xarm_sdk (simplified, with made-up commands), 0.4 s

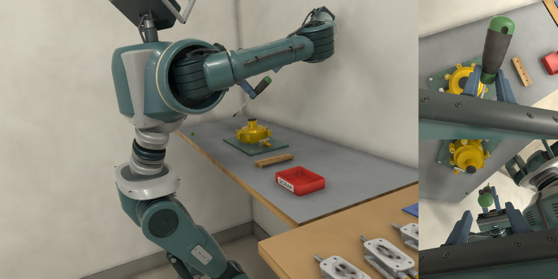R 461 -34 303, -52 51 -69, -70 -71 0, 60. L 397 33 215, 46 -43 -77, -67 -74 1, 26. Base. Camera -234 -866 380, 41 87 -29, 88 -45 -11
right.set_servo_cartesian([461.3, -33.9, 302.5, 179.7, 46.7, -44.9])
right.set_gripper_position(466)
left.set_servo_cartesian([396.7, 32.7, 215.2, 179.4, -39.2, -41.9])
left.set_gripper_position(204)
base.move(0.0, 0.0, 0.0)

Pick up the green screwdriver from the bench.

right.set_servo_cartesian([461.1, -33.9, 302.8, 179.7, 46.5, -45.0])
left.set_servo_cartesian([396.5, 29.0, 218.7, 179.2, -40.1, -44.9])
left.set_gripper_position(5)
